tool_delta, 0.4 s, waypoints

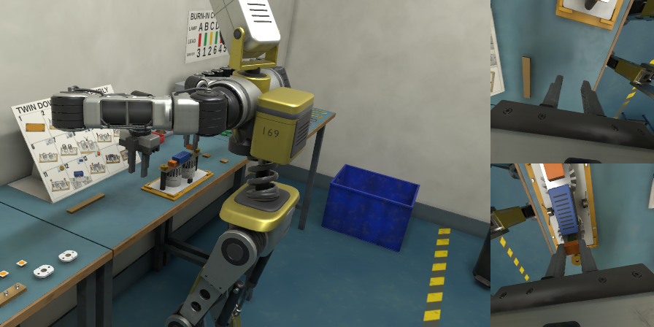R -117 588 1519, 0 100 0, -90 0 43, 24. L -245 591 1262, -1 100 0, 90 0 -44, 33. Base. Camera 713, 5 38 92, 99 -13 0

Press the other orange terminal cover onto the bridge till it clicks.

R500500512500500500476 B500500500
